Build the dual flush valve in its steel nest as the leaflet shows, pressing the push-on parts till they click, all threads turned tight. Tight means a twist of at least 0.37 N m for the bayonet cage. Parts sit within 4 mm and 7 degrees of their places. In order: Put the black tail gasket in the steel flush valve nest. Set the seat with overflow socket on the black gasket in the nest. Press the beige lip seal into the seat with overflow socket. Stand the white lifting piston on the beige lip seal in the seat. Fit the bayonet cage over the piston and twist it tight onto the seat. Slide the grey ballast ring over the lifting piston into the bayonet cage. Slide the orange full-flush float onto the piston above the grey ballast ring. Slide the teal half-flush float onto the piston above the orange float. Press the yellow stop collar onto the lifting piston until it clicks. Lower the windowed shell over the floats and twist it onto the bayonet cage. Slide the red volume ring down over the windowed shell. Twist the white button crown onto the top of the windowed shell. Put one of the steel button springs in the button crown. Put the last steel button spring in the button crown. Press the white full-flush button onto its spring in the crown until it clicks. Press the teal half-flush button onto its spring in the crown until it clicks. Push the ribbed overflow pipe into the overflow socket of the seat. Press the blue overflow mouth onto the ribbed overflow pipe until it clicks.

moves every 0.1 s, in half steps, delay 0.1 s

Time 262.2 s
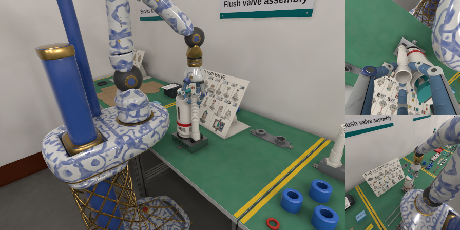C527 R517588455499600501439498579027t500479646i519512646m481511646e456473447

R500504500t500523487i471484481m529483480
R500510500t500532479i462478469m538478468
R500516500t500532479i461478468m539478467
R500518500m539478466
R500518500i461478468
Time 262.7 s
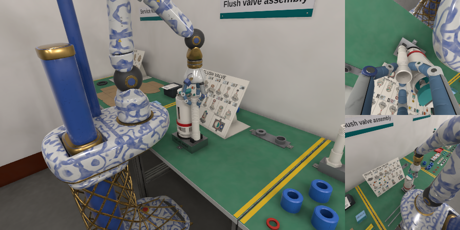C527 R517590455499600501439498579026t500481645i519511645m482511645e458473448

R500518500
R498518499
R498520499
R500522500
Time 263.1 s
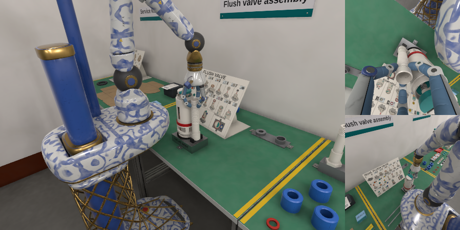C527 R517592455499600501439498579026t500481644i519511645m482511645e460473449

R499524502
R499524502m538477468
hold
hold
R499510502t500517492i478487488m522487488
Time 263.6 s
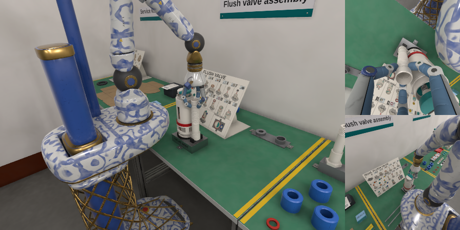C527 R517593454499600501439498579025t500481644i519511645m482511644e460474449

R499500502t500500501i499500500m501500500
R499500502t500499500i500501500m500501500
Rt500499499i500501500m499500500
Rt500499499i500501500m499500500
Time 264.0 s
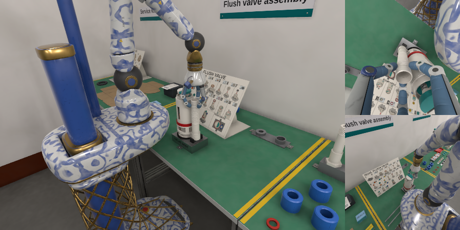C527 R517592455499600501439498579030t500479645i521512645m481512645e459474449

Rt500499500i501501500m499501500
R500500500t500498500m499501500
R500496500t500490501i508504500m492505500
R500492500t500484501i510506501m489506501
R500482500t500487501m490505501
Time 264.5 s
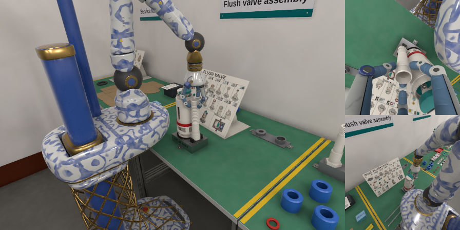C527 R517592455499600501439498579036t500475645i523514646m478514646e459474449

R500470500m493503501
R500446500
R507426503t500500501
R535420519500498500500
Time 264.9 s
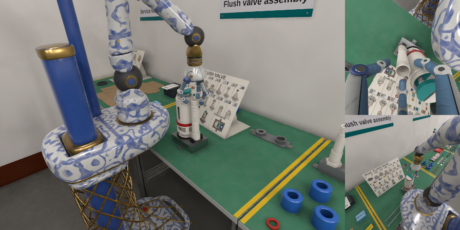C527 R517585455499600501439499579059t500462646i532519646m468519647e454473446

R568426539500496500500i501500500
R593448560499494502500
R603466572500492500500
R606480580500492500500
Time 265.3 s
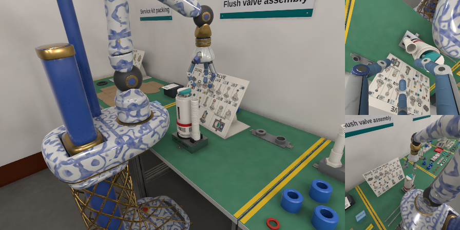C527 R529570462499600501437499578059t500462647i532519646m468519647e457473449

R603486585501492498500
R599492590501492498500
R594496594501490498500
R592502600501490498500
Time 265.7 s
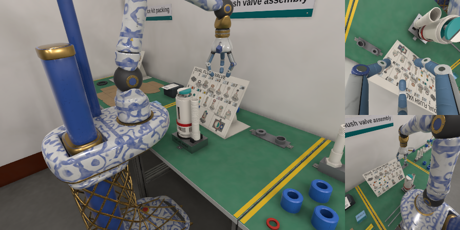C527 R550566479499600500433499574059t500462647i533519646m468519647e477478460

R588508603501490498500
R582514606502490496500
R574524609504490497500
R566536612504488497500
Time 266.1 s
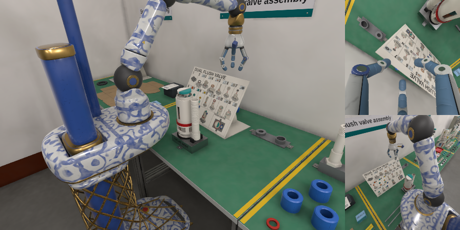C527 R568566500499600499428500569059t500462647i533519646m467519647e495489472

R558550610502488496500
R547568605502490496500
R537584598503492495500
R526600584504490495500
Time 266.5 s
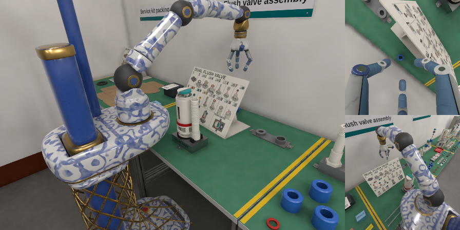C527 R580576523500600500422500563059t500462647i533519646m467519647e509508485

R517614570504490495500
R511624550502492496500
R505630536502492496500
R501634525
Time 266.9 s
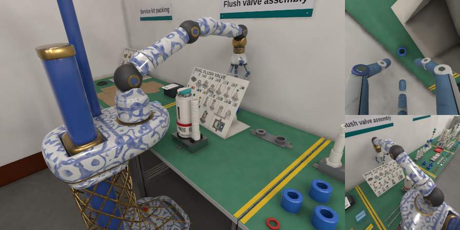C527 R585598538502600501419501558059t500462647i533519646m467519647e516526494

R500630513501494498500
R500614504500496500500
R499592502498498504500
R500562500
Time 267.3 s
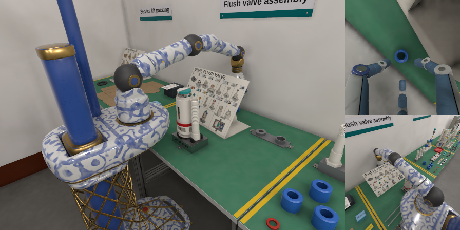C527 R585624541502600501416501555059t500462647i533519646m467519647e519541497

R500540500499500502500
R500520500
R500510500
hold
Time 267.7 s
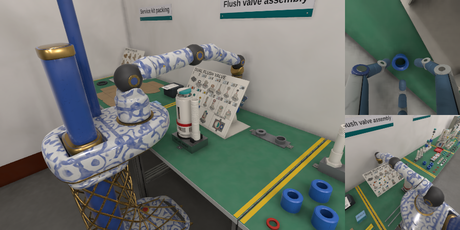C527 R585634541500600500416500555059t500462647i533519646m467519647e520550497

hold
hold
R504504500
R508512497503500499500
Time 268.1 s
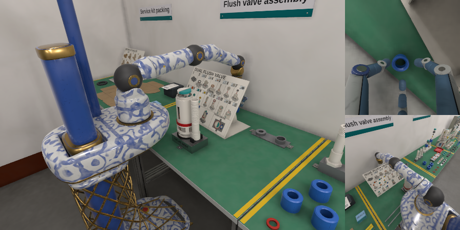C527 R585634542500600500416500555059t500462647i533519646m467519647e520550497

R508522497
R503528499501500498500
R500528500
R500522500
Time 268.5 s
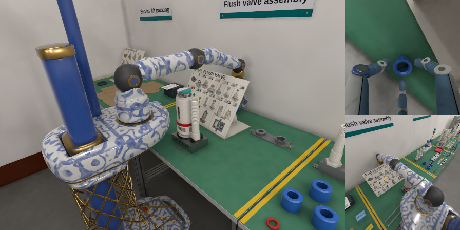C527 R586639541501600501416500554059t500462647i533519646m467519647e521555497

R500514500
R500508500
hold
hold
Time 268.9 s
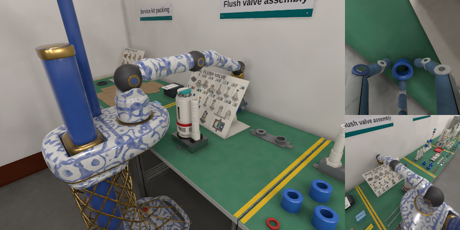C527 R586642541501600501416500555059t500462647i533519646m467519647e521557497

hold
Rt500506500i496498500m504497500
hold
Rt500506500i496498500m504497500
Rt500506500i496498500m505498500
Rt500506500i496498500m505498500
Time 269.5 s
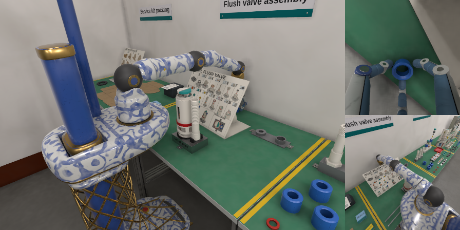C527 R586642541501600501416500555050t500468647i529517646m471516647e521557497

Rt500506500i496498500m505498500
Rt500506500i496498500m504497500
Rt500503499i497498499m503498499
Rt500506497i492495497m508495497
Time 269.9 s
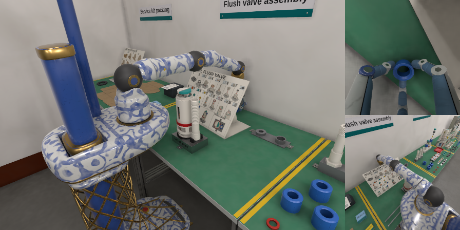C527 R586642541501600501416500555042t500474648i527516647m475515647e521557497

Rt500510495i486492494m514492494
Rt500511495i486491494m514491493
Rm514492494
hold
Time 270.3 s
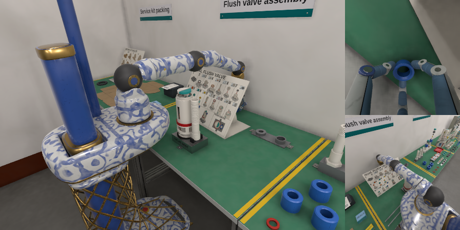C527 R586642541501600501416500555040t500474646i526515646m476514646e521557497

Ri486493495m513492495
hold
R500494500
R500486500
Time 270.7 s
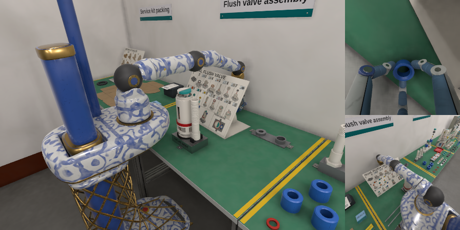C527 R586642541501600501416500555040t500474646i526515646m476515646e521557497

R500472500501500498500
R500458500502500496500
R500438500504500497500e490434502
R500416500504502497500
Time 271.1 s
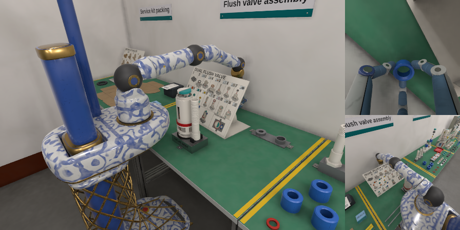C527 R586635541503600502416501554040t500474646i526515646m476515646e520550497

R499394497501504498500
R496376494499506502500
R493368488498508504500
R485368480496508503500
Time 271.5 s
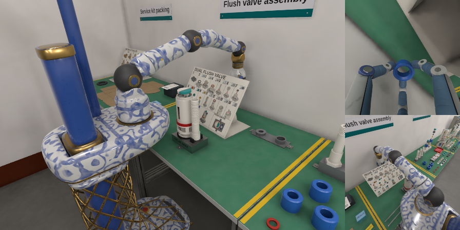C527 R586612541503600503418501557040t500474646i526515646m476515646e517534496

R477370469496508503500
R467374458498508504500
R458382444498510504500
R448394433498510504500
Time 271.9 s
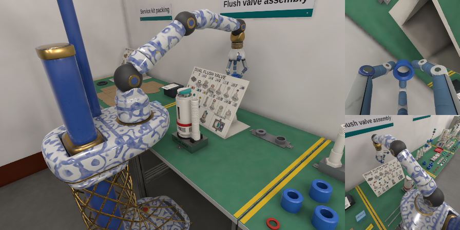C527 R580585533502600502422501562040t500474646i526515646m476515646e511516491

R439408424498510504500e431402454
R431422413498510504500
R424438405498510504500
R421452397496510503500
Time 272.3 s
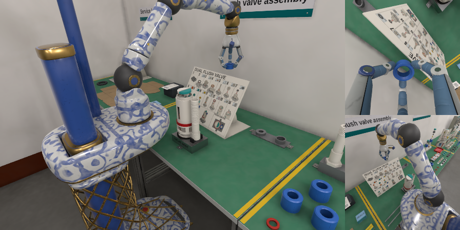C527 R567567517501600502426500568040t500474646i526515646m476514646e497494481

R417466396497510501500
R415480395499510502500
R414490392498510504500
R414500392498510504500
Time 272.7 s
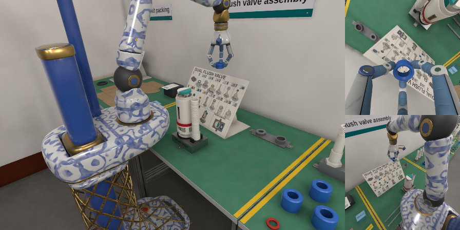C527 R549561495502600502432500573040t500474646i526515646m476514646e478479465

R415510395496510503500
R415518395496508503500
R417528396499508502500
R418540398499506502500
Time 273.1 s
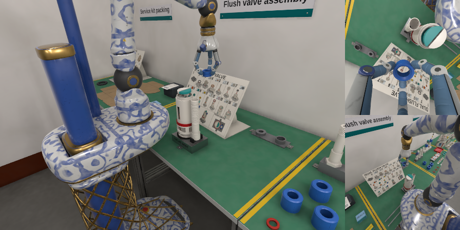C527 R531564472501600501437500577040t500474646i526515646m476514646e460474451

R429550412496506503500
R447556435
R468550460499502502500
R485540481
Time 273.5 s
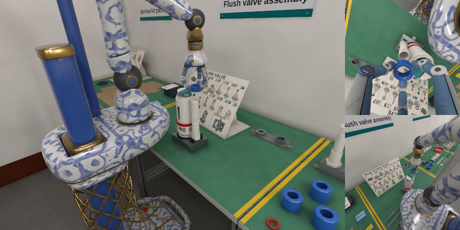C527 R518575456500600501439500580040t500474646i526515646m476514646e448473443

R496526494
R501514498
R500506500
R500502500498500499500
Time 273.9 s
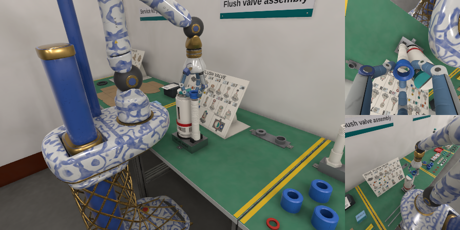C527 R517579455500600501440499580040t500474646i526515646m476514646e449473444

hold
hold
hold
R501502498
R500506496
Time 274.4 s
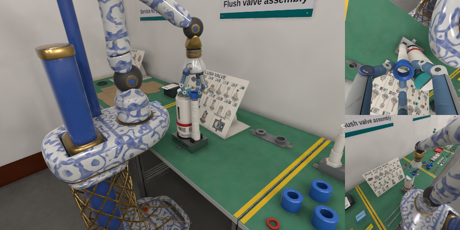C527 R517580455500600500440500580040t500474646i526515646m476514646e449473444

R499512497
R500516500
R500518500501500498500
R500514500
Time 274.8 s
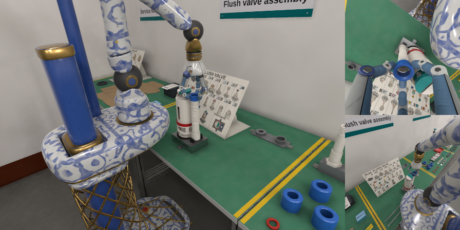C527 R517583454500600500440500580040t500474646i526515646m476514646e451473445

R498510499t500510497i485493494m513491494
R500506500
hold
hold
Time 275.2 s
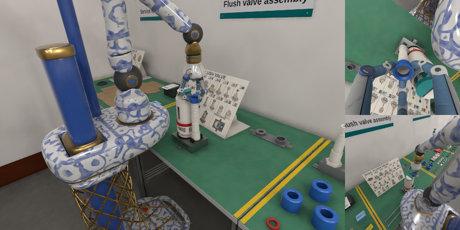C527 R517585454501600501440500580040t500474646i525515646m476514646e452473445

hold
Rt500505499i493496498m507496498
Rt500500499i500500501m501500500
Rt500499500i501501500m499500500
Rt500499500i501501500m499501500
Rt500498500i501501499m498501500
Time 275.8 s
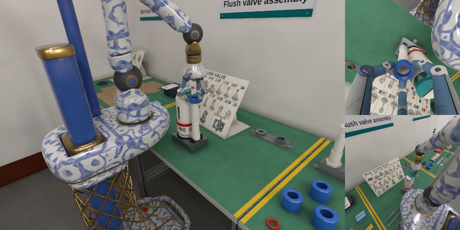C527 R517585454501600501440500580043t500473647i527516647m474515647e452473445

Rt500497500i502501500m498501500
Rt500493500i505503500m495503500
Ri505502500m496502500
Ri503501500
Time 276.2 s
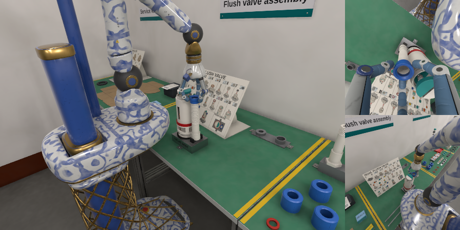C527 R517585454501600501440500580048t500469647i529517646m472516647e452473445

Ri500499500
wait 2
R500498500
R500494500
R500490500
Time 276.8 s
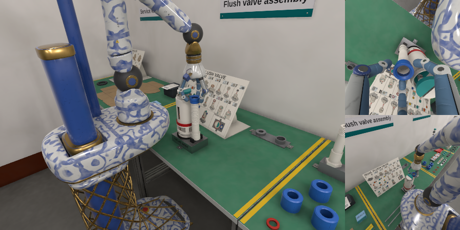C527 R517584454501600501440500580055t500465647i531517646m469517647e452473445

R500486500
R500482500
R500480500
R500484500
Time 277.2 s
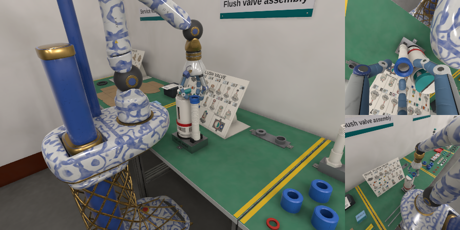C527 R517581454501600501440500580055t500465647i531517646m469517647e450473444

R502490501
R500494500
hold
hold
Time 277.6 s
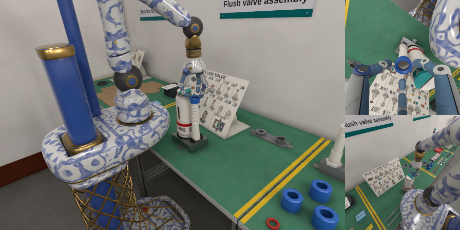C527 R517579454501600501440500580055t500465647i531517646m469517647e449473444

hold
Rt500503500i498499501m503499500
R500500500499500502500t500509500i493496501m508496500
R499500502t500513500i490494500m511494500
R499502502t500511500i489494500m511494500
Rt500512495i484491493m515491493
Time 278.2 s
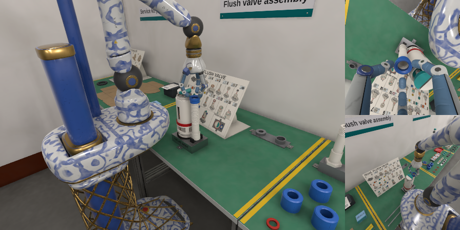C527 R517579454500600500440500580041t500473647i526515647m475514647e449473444

Rt500502500i498499500m502499500
R499500502499500502500t500506498i493496497m507496497
R499502502t500517493i481489489m519489489
R500504500t500502499i496498499m503498499
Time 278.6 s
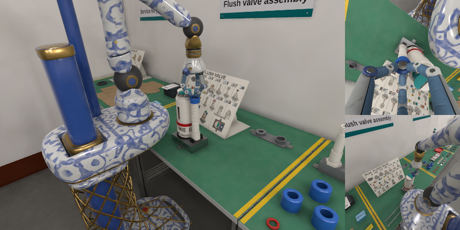C527 R516579454500600500440500580021t500481646i516509645m484509645e449473444

R498506499t500493503i507504504m493504504
R500510500
R500514500
R500516500
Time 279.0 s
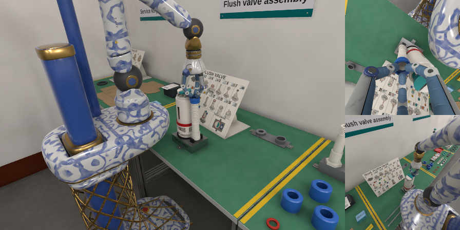C527 R516581455500600500440500580019t500482646i515508645m485508645e450473444

R498520499t500496502i503502501m497502501
R499522502t500495502i504502501
R497524501t500494503i505502502m495502502
R497526501t500493504
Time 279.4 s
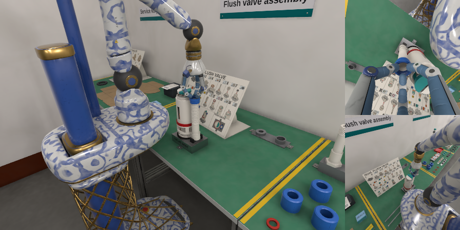C527 R517581454501600500440501580019t500484644i515510645m485510645e451473445

R497528501t500494503i503501501m497500501
Rt500501500i494496497m506495497
Rt500508497i487491493m513491493
Rt500513494i480487487m520487487
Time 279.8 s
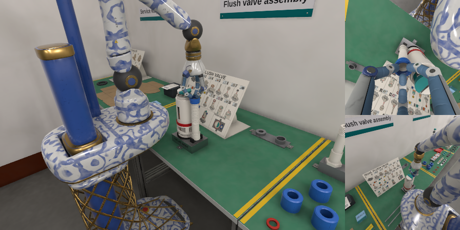C527 R517582454501600499440501580017t500484643i514509644m486509644e451473445

Rt500515494i479487485m522488485
Rt500486507i513508507m487508507
Rt500487507
Rm487509507
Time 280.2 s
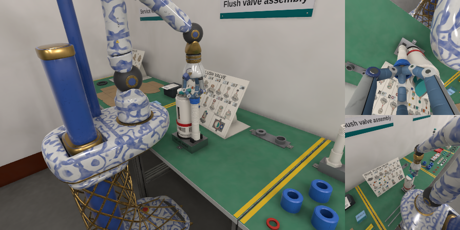C527 R516584455500600500440500580000t500492640i506502640m494502640e452473446

Rt500486507i514510507m486510507
Rt500484507i515511508m485511507
Rt500482507i517512508m483512508
Rt500480507i519514509m481513508
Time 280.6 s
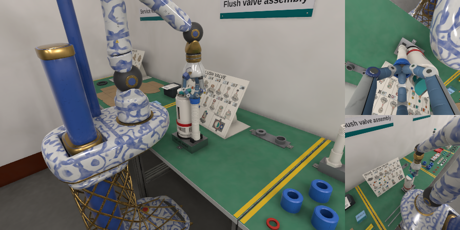C527 R516584455500600500440500580003t500490642i508503641m492504641e452473445

Rt500478507i521515509m479514508
Rt500476507i523516509m477515508
Rt500475508i524517509m476515509
R500514500t500468507i531520508m470519508
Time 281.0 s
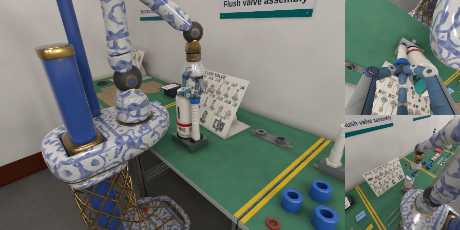C527 R516583455500600500440500580007t500488643i509505642m490505642e452473445

R500510500t500460506i539525506m462524506
R500502500t500451503i547529503m454529503
R501492498t500446500i554533498m447533498
R500476500t500474498i553531493m458524495
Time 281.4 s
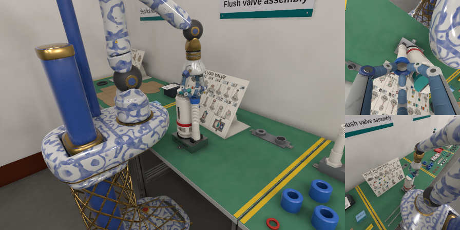C527 R516581455500600500440500580045t500462647i521514645m475515647e450473445

R500450500t500500499i522513496m494502498
R512440479t500511502i492494501m511492502
R533448454t500510501i480487504m516490503
R543460448t500506501
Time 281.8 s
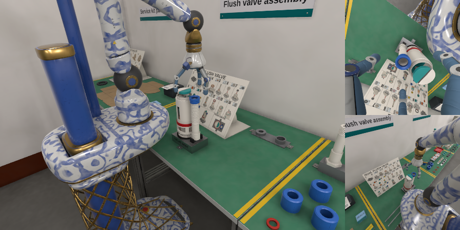C527 R517573453500600500440500580116t500441646i563538643m443533645e446474443

R537468456i491494501
R526474470i496497501
R517480484m501499500
R510488494
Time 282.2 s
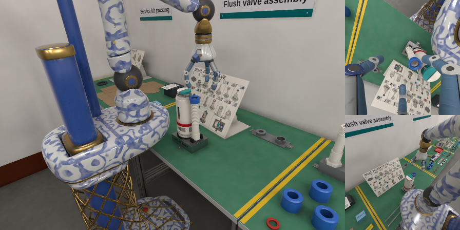C527 R525565444499600500440499580092t500447647i547527646m453527646e450473444

R505496498
R503498499
hold
hold
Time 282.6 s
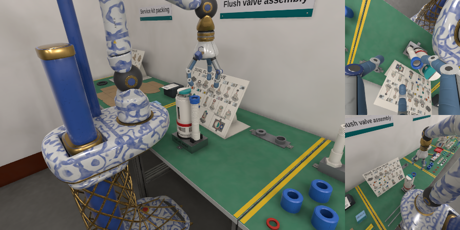C527 R526564443499600500440500580090t500447647i546527647m454527646e451473444

hold
hold
hold
hold
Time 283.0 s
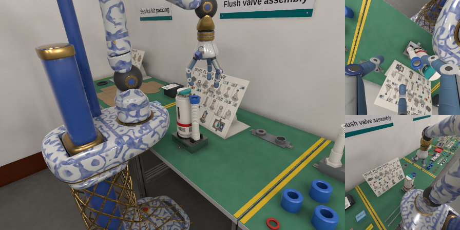C527 R526564443499600500440500580090t500447647i546527647m454527646e451473444

hold
hold
hold
hold
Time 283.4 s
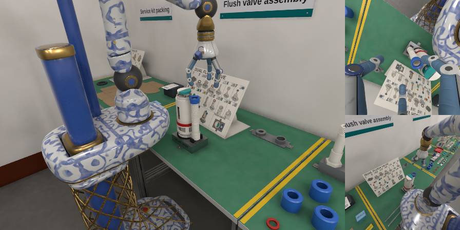C527 R526564443499600500440500580090t500447647i546527647m454527646e451473444

done
